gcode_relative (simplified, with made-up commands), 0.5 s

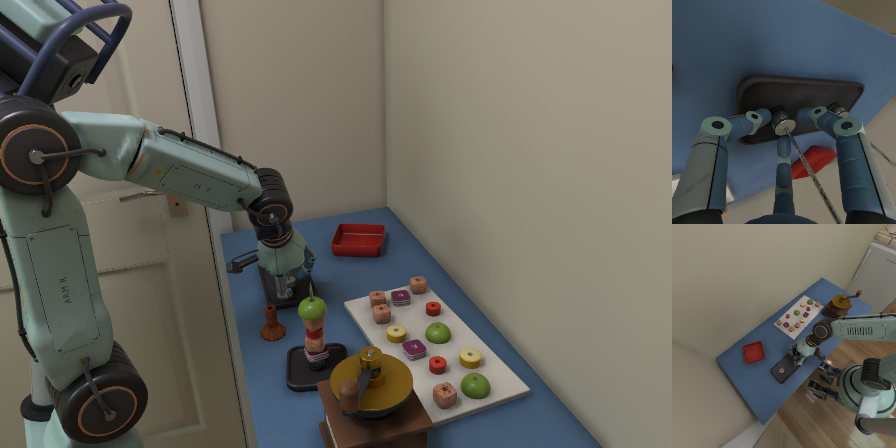R 349 123 35, 25 37 -89, 51 73 45, 35, tips 0 -26 146, 22 13 147, -22 13 147. Base. Camera -15 -738 605, 43 79 -44, 86 -51 -5

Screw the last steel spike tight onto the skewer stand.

G91 G1 X2.1 Y0.1 Z0.0 A-0.3 B-0.3 C55.5 S35.3
